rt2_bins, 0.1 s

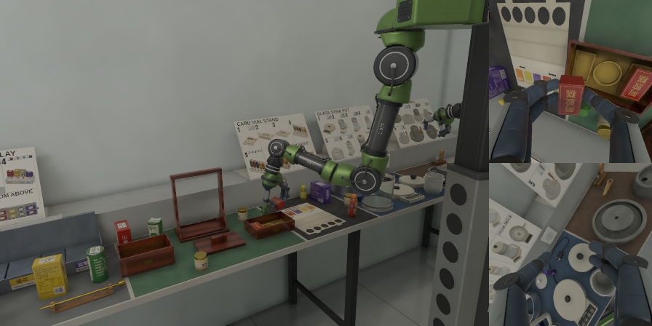R 609 -339 311, 70 -12 -71, -49 -79 -35, 54, tips 0 -36 145, 12 35 146, -12 35 146. L 358 535 117, 22 -27 -94, -35 88 -33, 31, tips 0 25 145, 12 -23 146, -12 -23 147. Base. Camera -921 849 664, 95 -13 -27, -15 -99 -4

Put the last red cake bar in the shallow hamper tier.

0 128 128 128 128 128 128 144 128 128 128 128 128 128 128 128 128 126 127 122 126 127 125 223 128 128 128 128 128 128 128 128 128 128 128 128
